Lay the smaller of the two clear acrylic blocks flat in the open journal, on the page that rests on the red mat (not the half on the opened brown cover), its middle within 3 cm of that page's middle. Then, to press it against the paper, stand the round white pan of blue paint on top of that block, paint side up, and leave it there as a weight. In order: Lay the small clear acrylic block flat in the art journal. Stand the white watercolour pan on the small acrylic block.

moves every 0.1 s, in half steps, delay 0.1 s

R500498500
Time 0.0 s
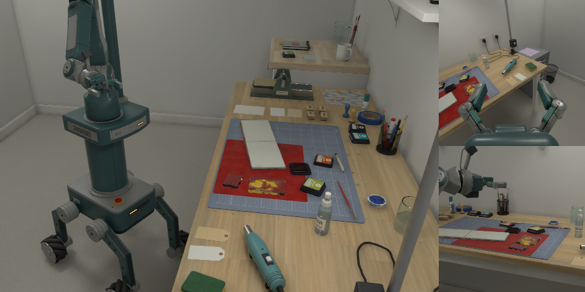C529 R417609540572507431431507428070

R507504489504500502500
R518512470512502503500
R532524451520506504500
R541532440526508504500
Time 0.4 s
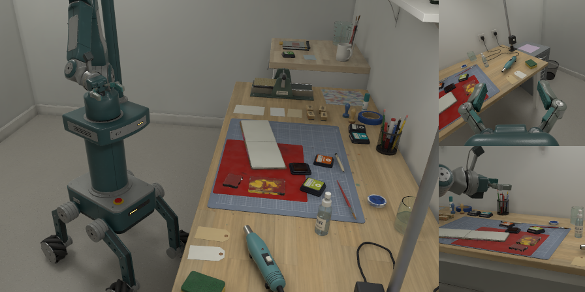C529 R420611535571512431430511430070

R553540435531510505500
R561544435533510507500
R567548438533512507500
R571552442531516507500
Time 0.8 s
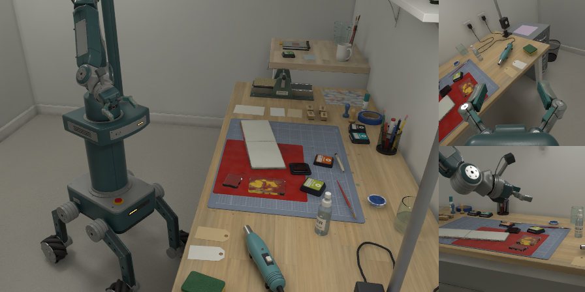C529 R432621521565531431424522439070

R574552452531516509500
R579554459531518509500
R582554469529520510500
R584556477527520510500
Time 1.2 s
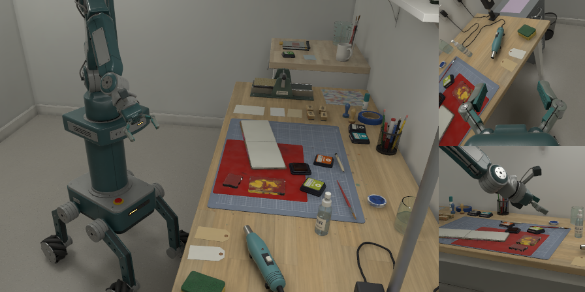C529 R450633511554551433416529455070

R585556487525520510500
R586556495523520510500
R585556505521522512500
R584554515519524512500
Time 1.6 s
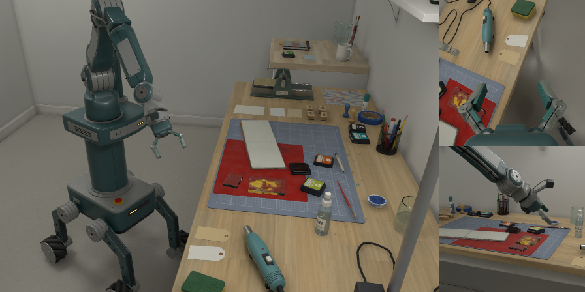C529 R469646508539567437408529474070

R584554523517524513500
R581554531515524513500
R578554542515524513500
R576552550513524513500
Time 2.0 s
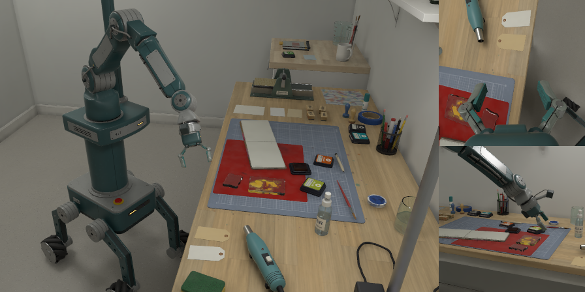C529 R487659514521578440403522495070

R571550556509524513500
R565548561507522513500
R560546567507522511500
R554544572505522512500
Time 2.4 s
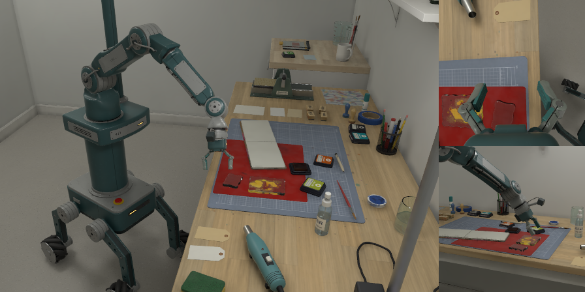C529 R503670527502583444402512514070

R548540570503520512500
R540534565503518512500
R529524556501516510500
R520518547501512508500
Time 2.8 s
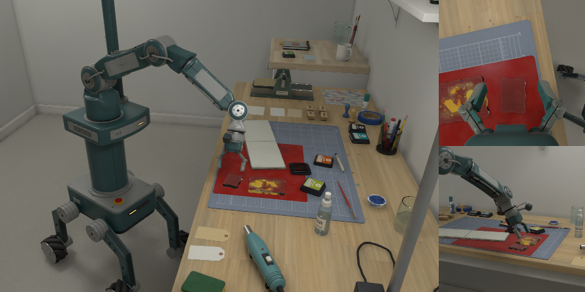C529 R513679542487584447404503529070

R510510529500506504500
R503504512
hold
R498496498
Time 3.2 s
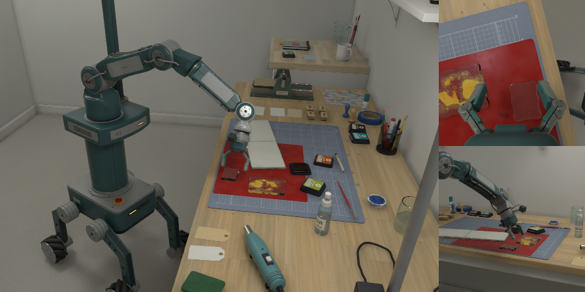C529 R515682548482583448406500533070

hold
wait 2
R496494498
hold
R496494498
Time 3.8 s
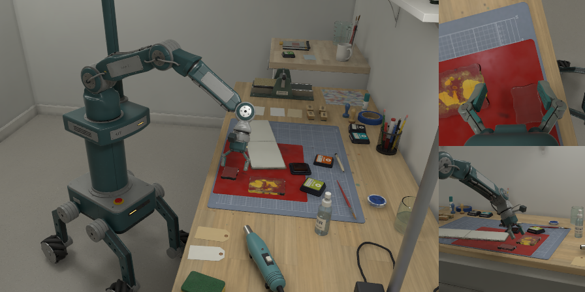C529 R515681547482583448406500533070

hold
hold
R494502521500496500500
R489508539500490500500
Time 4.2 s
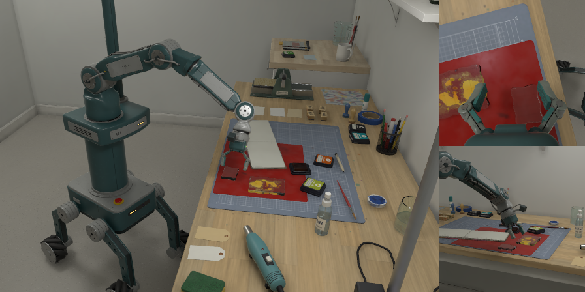C529 R515681547482583448405500533070

R488516547500484500500
R488524543500484500500
R491530535502490500500
R492530521502494500500
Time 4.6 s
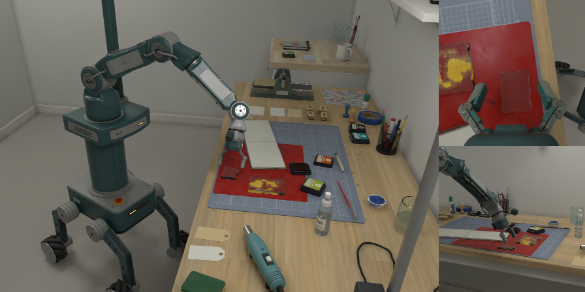C529 R513686557488583446402500522070

R493526511
R496520504
R498510502
R498502500
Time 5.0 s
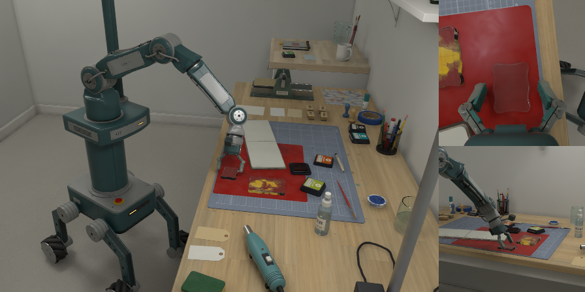C529 R512692559488584446402500521070

R498498500
R498498498500500500469
hold
hold
hold
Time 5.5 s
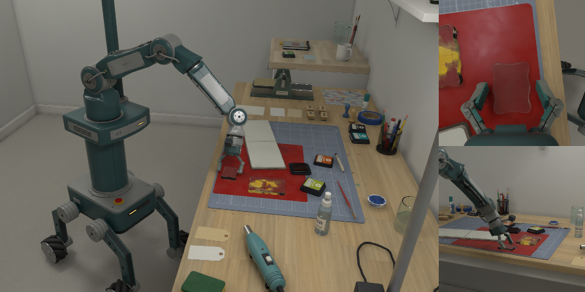C529 R512692559488584446402500521061

hold
hold
R498496500
R498486500
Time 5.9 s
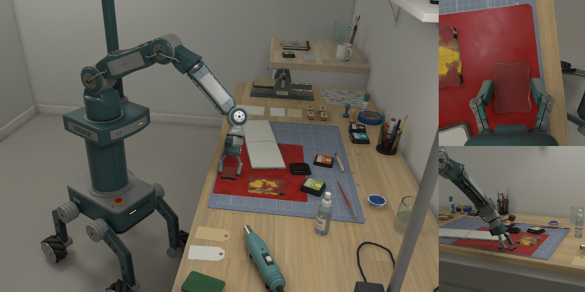C529 R512692559488584446402500521053

R498472500
R498460500
R498458500
R498472500
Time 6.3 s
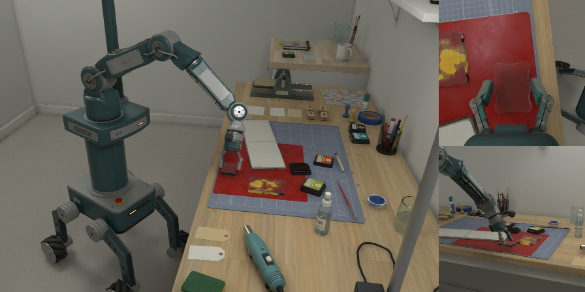C529 R512686559489584446402500521053

R498488500
hold
hold
R509486509500492500500
R520476522500484500500
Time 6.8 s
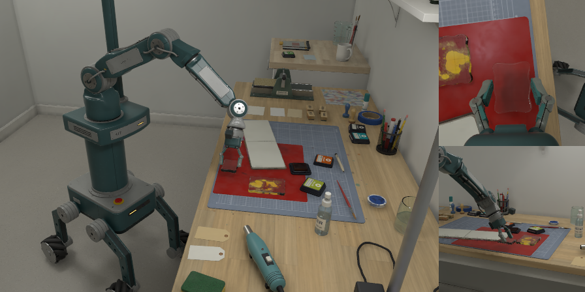C529 R512684559488584446402500521053

R531478534500478498500
R539488539500472498500
R544494545500468500500
R544496545500466500500
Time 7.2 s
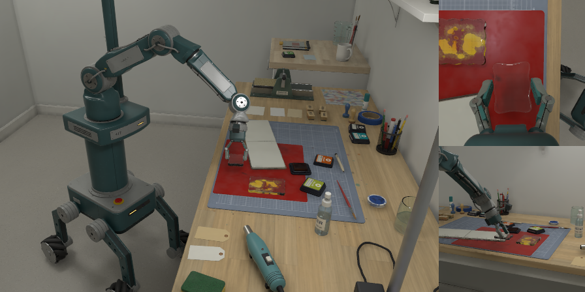C529 R519681566498584445400500504053

R544498545500464498500
R542500543500464498500
R542500543502464500500
R542502543502464500500
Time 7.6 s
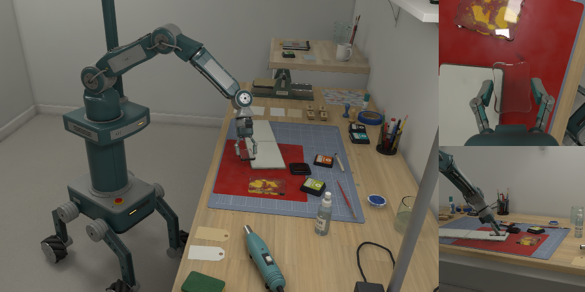C529 R529682576512583446402500478053

R542504545500466498500
R540506543500468498500
R540508541500470500500
R535510537500472500500
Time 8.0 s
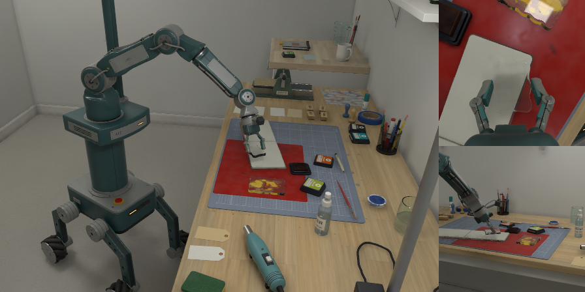C529 R538683586525583451411500454053

R531512532502478498500
R524514528502482498500
R516518521
R509516511
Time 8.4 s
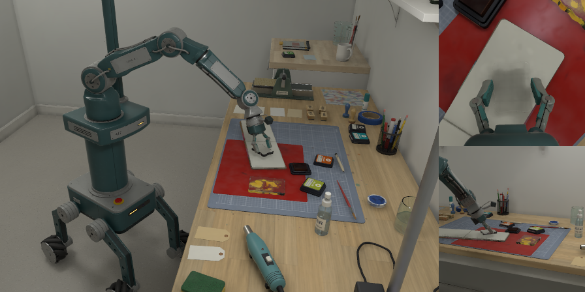C529 R546687593533584457421500439053

R502510504
R498504500
R498498500
R498498500
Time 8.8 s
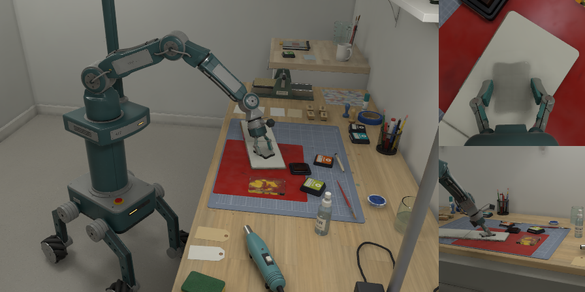C529 R547690595534584457421500438053

hold
hold
R498498500500498500517
hold
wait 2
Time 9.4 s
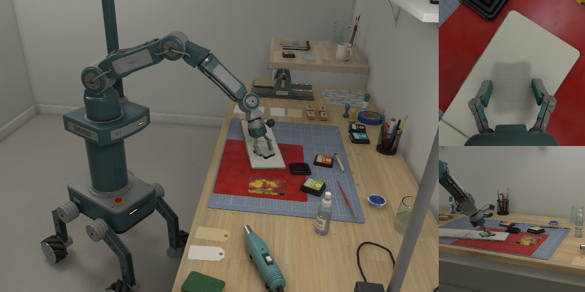C529 R547690595534584457422500437061

hold
hold
R496484496
R496462494
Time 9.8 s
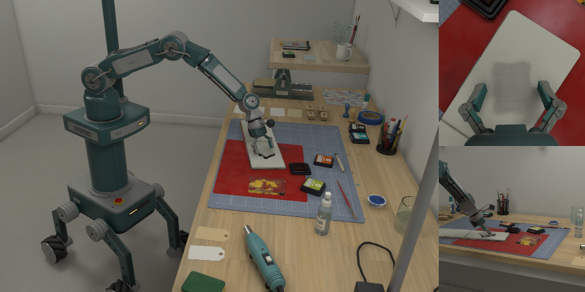C529 R547690595534584457422500437070

R490444479500502500500
R482444455
R472452430500502498500
R467468414500502498500
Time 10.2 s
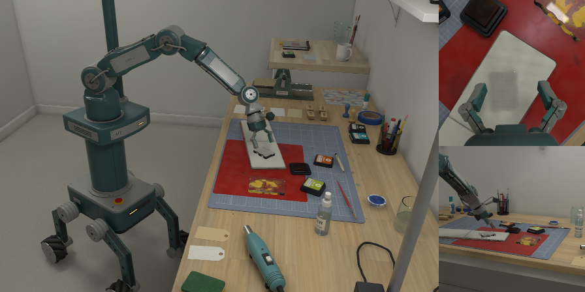C529 R545680588534583457421500438070

R464482405500504500500
R462490401498504500500
R462496401
R462500403500502498500
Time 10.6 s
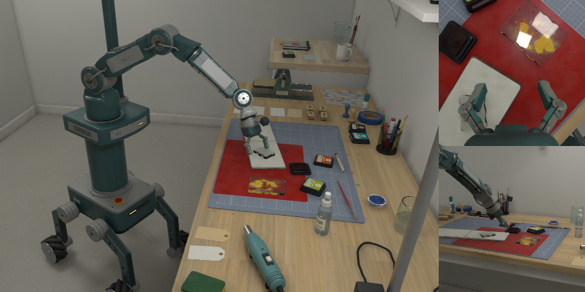C529 R538677567533583455420500440070

R464502411500504498500
R467504418
R472506432
R477510446498502500500
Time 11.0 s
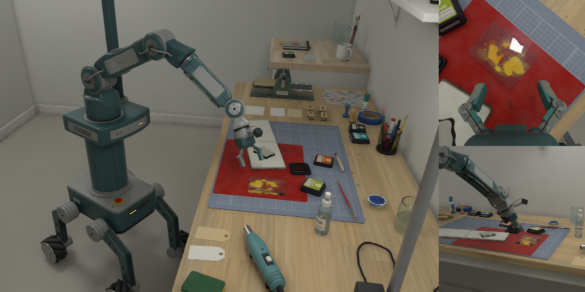C529 R531678548533583455419500441070

R485508465
hold
hold
R498498500
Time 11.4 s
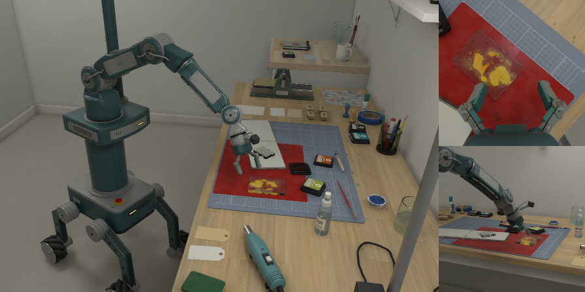C529 R529680542533583454419500442070

hold
B502499501
B507496504
B515492508
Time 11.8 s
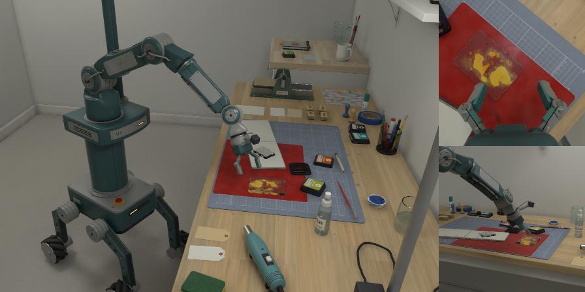C529 R529680542533583454419500442070

B523488512
B531485516
B538482520
B544479524
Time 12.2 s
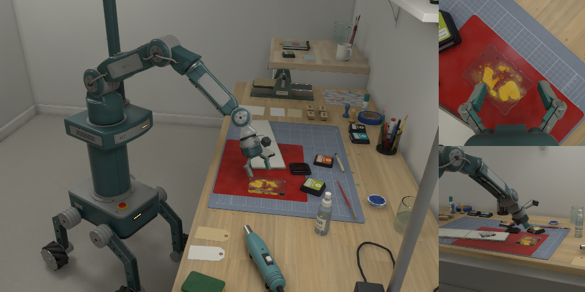C529 R539680537535582455421500439070

B550477527
B555475529
R498496500 B558473530
B560472532
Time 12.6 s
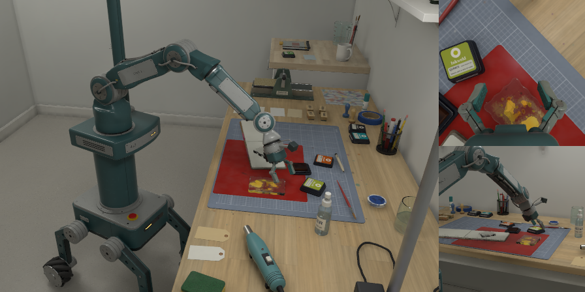C529 R560680530538583458427500432070

B562471533
B563471534
B563471534
B561472533
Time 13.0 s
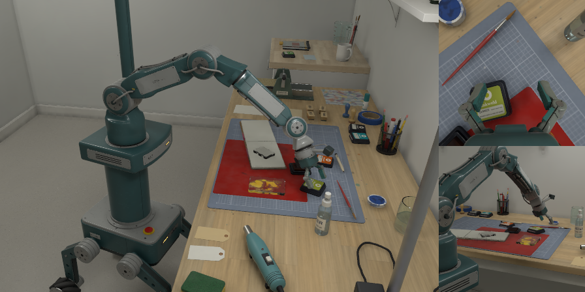C529 R587680524542583463434500425070

B559472531
B555474529
B551476527
B546478525
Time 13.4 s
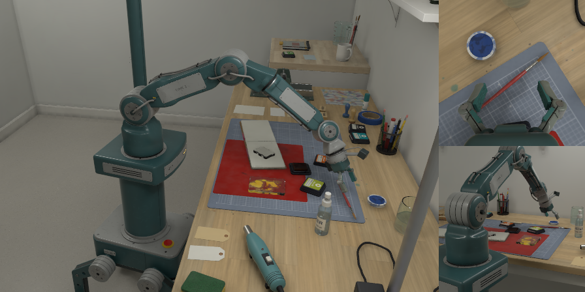C529 R611680521545583467441500419070

B539481521
B532484518
B525488514
B517492509
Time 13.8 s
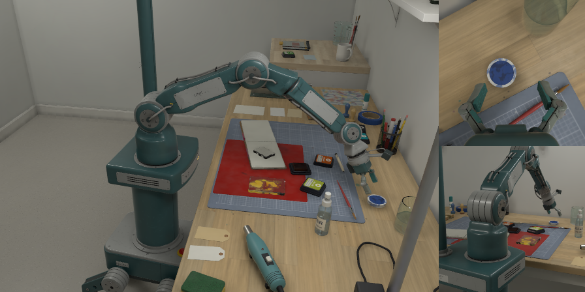C529 R628680520547583470446500416070

B510495505
hold
hold
hold
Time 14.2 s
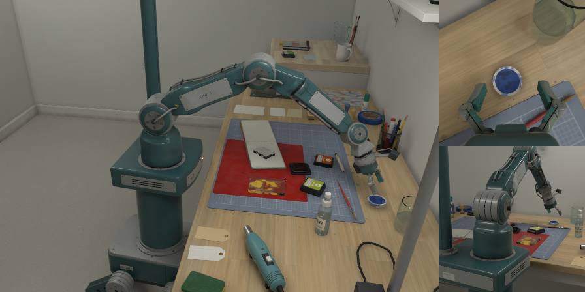C529 R631680520548583470447500415070

hold
hold
R506512501
R512526505
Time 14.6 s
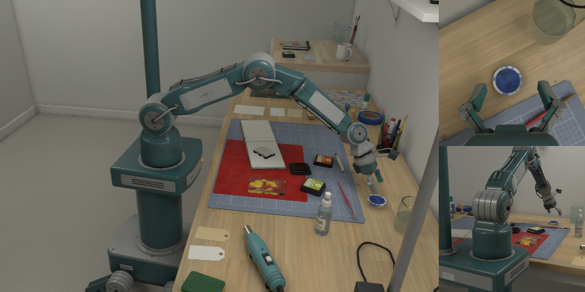C529 R632680520548582470447500415070

R510536505
R506538503
R502536502
R500530500
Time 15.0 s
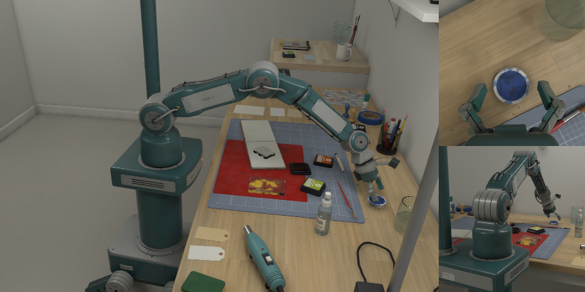C529 R634689521548583470447500415070

R498520500
R498514500
R498508500
R498504498
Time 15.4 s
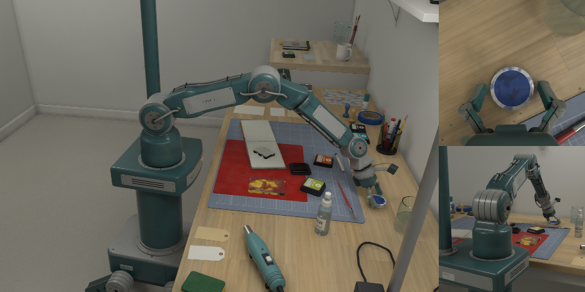C529 R634694521548583470447500415070

hold
hold
R498496500500500500476
hold
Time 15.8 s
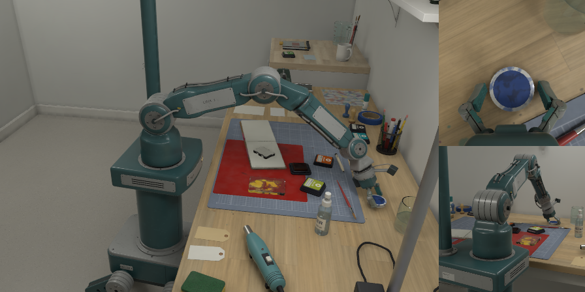C529 R634695521548583470447500415070

hold
hold
R498496498
R498482498
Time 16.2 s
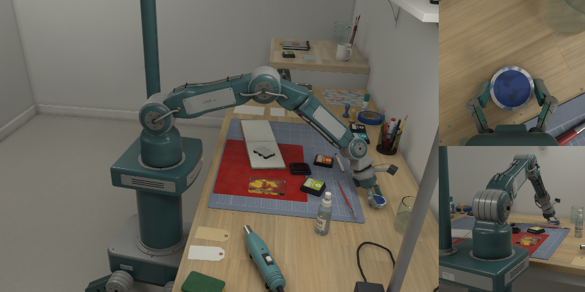C529 R634694521548583470447500415059

R498466498
R498452498
R498450498
R498466500
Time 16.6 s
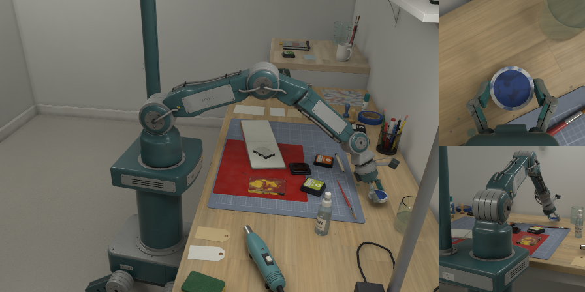C529 R634687521548582470447500415059

hold
hold
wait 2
R498496498
R490488505
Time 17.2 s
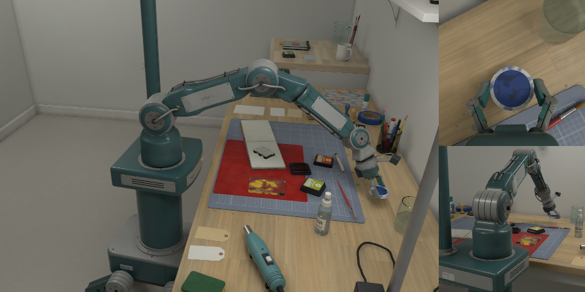C529 R634685521548583470447500415059

R477476516500498500500
R461470533500496500500
R442476549502494500500
R427484562502494500500
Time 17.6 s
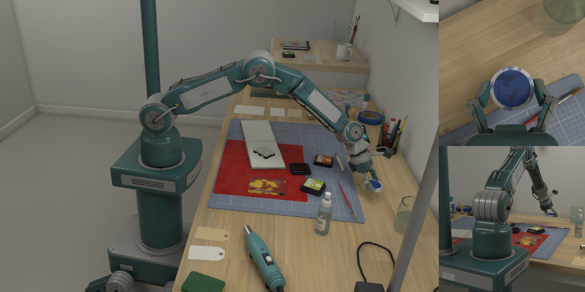C529 R628681526549582471449500414059

R419490569500492502500
R418492571500492502500
R416494573500490502500
R416498571500490502500
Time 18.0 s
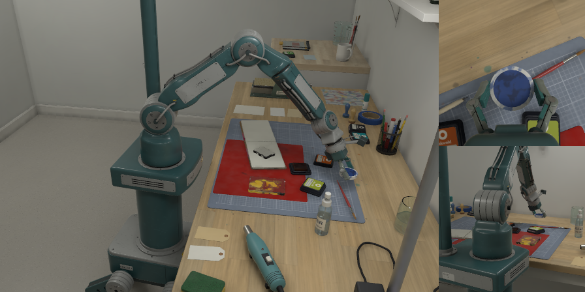C529 R611679541550582474454500411059

R414500571502490500500
R414500571502490500500
R414500571500490502500
R416502571500490502500
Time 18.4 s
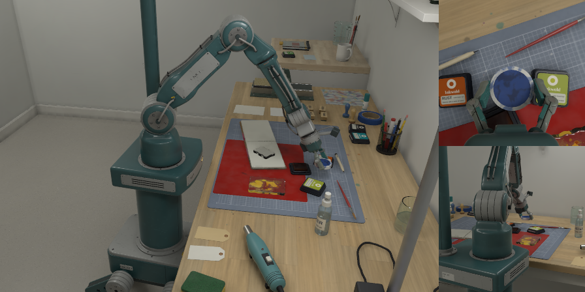C529 R593680557552582478462500408059

R415504569500490502500
R415504569500490502500
R415506569500490500500
R417508569500492500500
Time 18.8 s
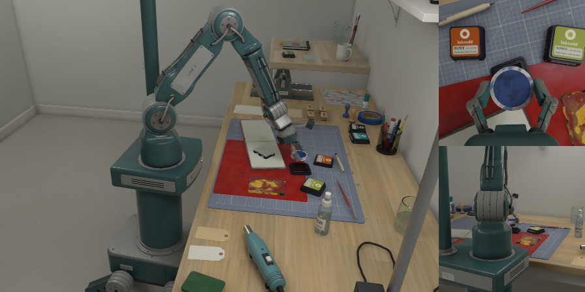C529 R575681573553583482469500405059

R419508567500492500500
R425508562500492500500
R433510558500492500500
R442512549
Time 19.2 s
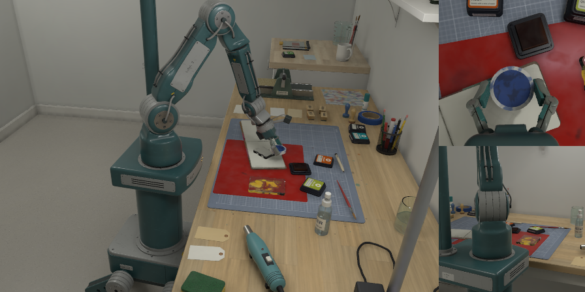C529 R558683587555582486475500403059

R453512538500496500500
R464514527
R475514518
R485512509
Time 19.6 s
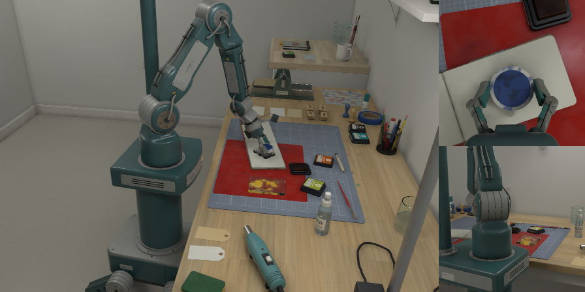C529 R549687595555582487477500403059

R492508503
hold
R500498498
hold
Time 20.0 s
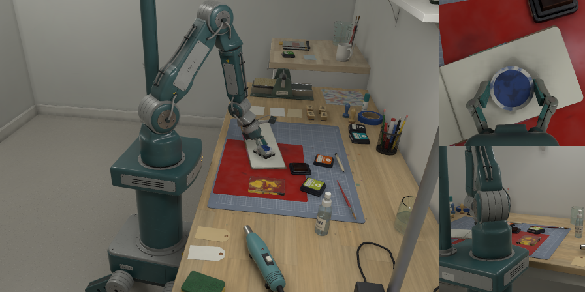C529 R547689596555582487477500403059

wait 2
R498498500
R498500500
R498496498
R498496498
